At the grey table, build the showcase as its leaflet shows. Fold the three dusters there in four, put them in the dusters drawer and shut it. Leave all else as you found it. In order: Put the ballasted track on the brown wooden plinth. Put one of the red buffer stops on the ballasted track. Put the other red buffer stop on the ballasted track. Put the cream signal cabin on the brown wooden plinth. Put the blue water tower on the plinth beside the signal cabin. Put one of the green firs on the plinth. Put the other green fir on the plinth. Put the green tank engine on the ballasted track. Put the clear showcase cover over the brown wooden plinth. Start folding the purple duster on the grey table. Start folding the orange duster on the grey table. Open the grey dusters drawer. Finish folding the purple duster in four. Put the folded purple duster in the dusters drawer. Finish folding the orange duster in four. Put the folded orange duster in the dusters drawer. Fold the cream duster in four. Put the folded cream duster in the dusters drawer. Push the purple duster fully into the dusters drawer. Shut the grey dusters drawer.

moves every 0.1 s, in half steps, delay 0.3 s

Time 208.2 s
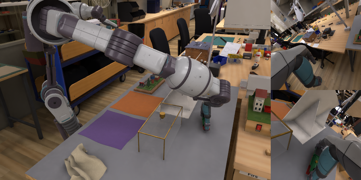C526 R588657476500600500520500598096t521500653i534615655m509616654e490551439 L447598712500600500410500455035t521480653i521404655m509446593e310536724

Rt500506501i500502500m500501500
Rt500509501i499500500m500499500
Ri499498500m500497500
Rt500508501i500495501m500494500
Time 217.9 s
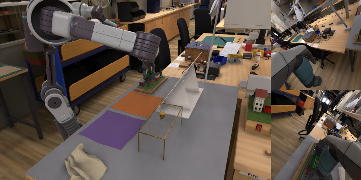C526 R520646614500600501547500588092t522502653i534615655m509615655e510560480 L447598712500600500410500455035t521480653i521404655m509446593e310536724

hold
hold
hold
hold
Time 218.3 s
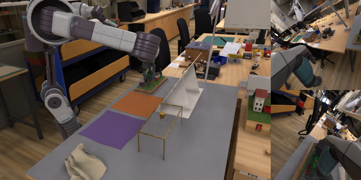C526 R520647615500600500547500588092t522502653i534615655m509615655e511561480 L447598712500600500410500455035t521480653i521404655m509446593e310536724

R500500500
R500502500
R500504500
hold
R500502500
R500502500
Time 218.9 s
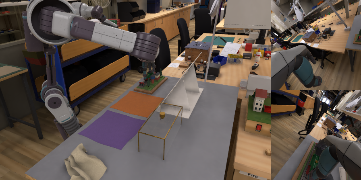C526 R520647615500600500547500588092t522502653i534615655m509615655e511561480 L447598712500600500410500455035t521480653i521404655m509446593e310536724

R498504500
hold
R500502502
R500502500
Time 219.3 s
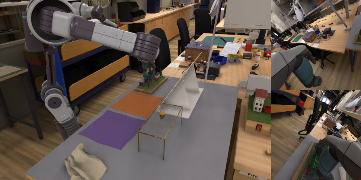C526 R520648615500600500547500588092t522502653i534615655m509615655e510561480 L447598712500600500410500455035t521480653i521404655m509446593e310536724

R500504500
R500504500
R500504500
R500498500
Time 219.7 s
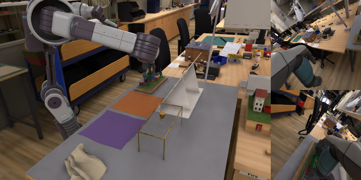C526 R520649615500600500547500588092t522502653i534615655m509615655e510562480 L447598712500600500410500455035t521480653i521404655m509446593e310536724

hold
hold
hold
hold
hold
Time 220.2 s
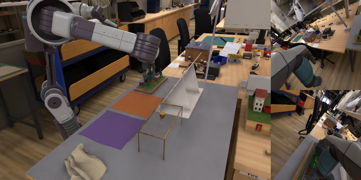C526 R520649615500600500547500588092t522502653i534615655m509615655e510562481 L447598712500600500410500455035t521480653i521404655m509446593e310536724

R500500500t500506501m500497500
Rt500501500i500499500m500499500
Rt500499500i500501500m500501500
hold
Ri500502500m500501500
Rt500499500m500501500
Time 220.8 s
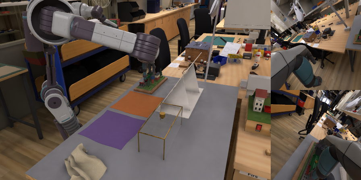C526 R520649615500600500547500588094t522501653i534615655m509615655e510562481 L447598712500600500410500455035t521480653i521404655m509446593e310536724

Rt500498500i500502500m500503500
Rm500502500
Rt500498500i500502500m500502500
Rt500496500i499504500m500504500
R500498500t500497500i499502500m500502500
R500496500t500495500i499504500m500505500
R500488500i500503500
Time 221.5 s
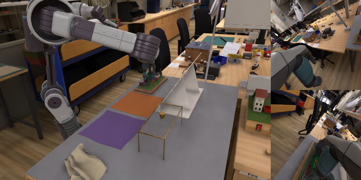C526 R520649615500600501547499588102t522497653i534620655m509619655e510562481 L447598712500600500410500455035t521480653i521404655m509446593e310536724

R500470500
R500452500t500499500
R500432500
R500424500e507458492
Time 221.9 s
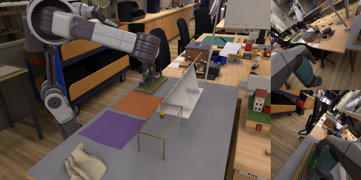C526 R520646615500600501547499588111t521492653i534624655m509624655e511561480 L447598712500600500410500455035t521480653i521404655m509446593e310536724

R500426500e506458494
R500444500e504468496
R500470500
R502490500
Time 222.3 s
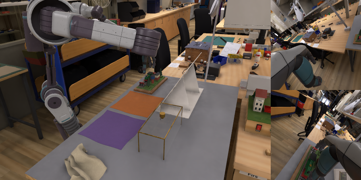C526 R520631615500600501547499588112t521492653i534624655m509624655e511553478 L447598712500600500410500455035t521480653i521404655m509446593e310536724

hold
hold
R497490486t500502500i500498500m500498500
R494482469t500503501m500499500
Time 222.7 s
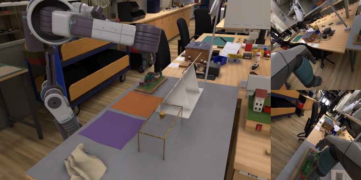C526 R520628615500600501547499588112t521492653i534624655m509624655e512551478 L447598712500600500410500455035t521480653i521404655m509446593e310536724

R492472449500498500500t500506501i500497501m500497500
R487468437t500502500i500498500
R488466427498496500500t500504499i500495500m500495500
R490470421498496502500t500505499i500493499m500494500
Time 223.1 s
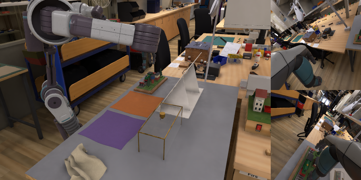C526 R519624609500600500547499588107t522494654i534622655m509623655e510549472 L447598712500600500410500455035t521480653i521404655m509446593e310536724

R493478415498496502500t500508500i500497500e458472419
R495488411500496502500t500504500i500496500m500495500e450476414
R497494408t500504500i500495500m500495500e444482415
R497498408500498502500i500496500m500495500e440486417
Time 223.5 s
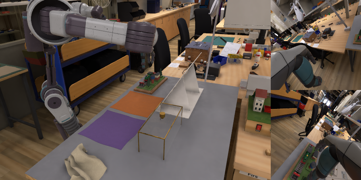C526 R517618591500600500544500590093t522502654i534616655m509616655e502544456 L447598712500600500410500456035t521480653i521404655m509446593e310536724

R497496408500496502500t500503500i500496500m500495500
R497496409t500501500i500499500m500499500
R497498409498496500500t500504500i500497500m500498500
R497496409t500501500m500497500
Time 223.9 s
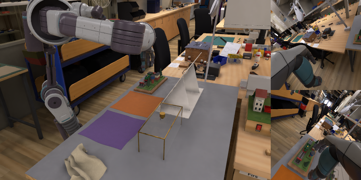C526 R516617574500600501542499591085t522505654i533611655m509611655e490541439 L447598712500600500410500456035t521480653i521404655m509446593e310536724

R497496408498496500500t500503500i500496500m500496500
R497496408500496502500i500499500m500499500
R499498408t500506500i500497500m500498500
R499498410500498502500t500501500m500497500
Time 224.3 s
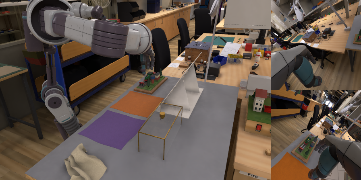C526 R515616553501600500539500592078t522508654i533607655m509607655e475539424 L447598712500600500410500455035t521480653i521404655m509446593e310536724

R499498410t500503500i500497500m500496500
R501496410498496500500i500499500m500498500
R503496408498496500500t499500500i500499500m500499500
R507496408500496502500t499502500i500497500m500498500e428494466
